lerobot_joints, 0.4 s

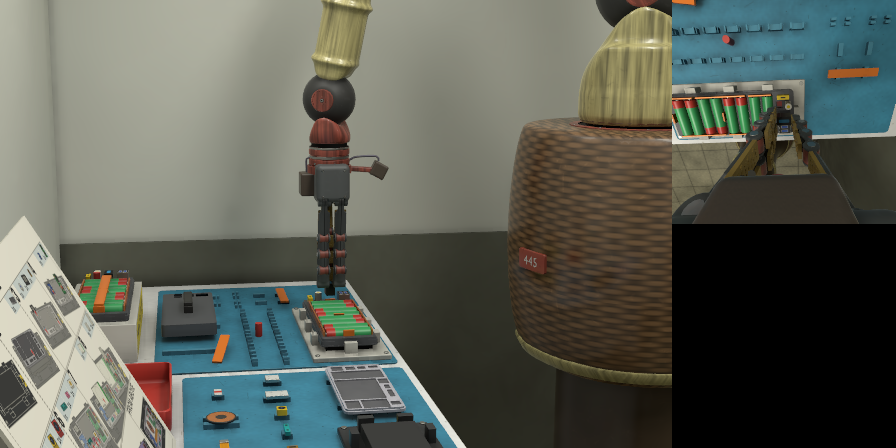R joints 40 30 39 100 -1 11 -24, 384 -296 899, 0 0 -100, -26 -97 0, 21. Torso joints 407. Base. Camera 1009 1130 1270, -40 -90 -18, -91 41 0
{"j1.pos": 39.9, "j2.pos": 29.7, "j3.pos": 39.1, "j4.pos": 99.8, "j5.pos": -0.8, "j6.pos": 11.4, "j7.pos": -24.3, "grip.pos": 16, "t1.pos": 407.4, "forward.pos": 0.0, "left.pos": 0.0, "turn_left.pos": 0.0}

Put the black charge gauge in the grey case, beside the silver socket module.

{"j1.pos": 40.0, "j2.pos": 30.7, "j3.pos": 39.4, "j4.pos": 99.1, "j5.pos": -1.0, "j6.pos": 10.6, "j7.pos": -24.3, "grip.pos": 12, "t1.pos": 407.5, "forward.pos": 0.1, "left.pos": 0.0, "turn_left.pos": 0.0}
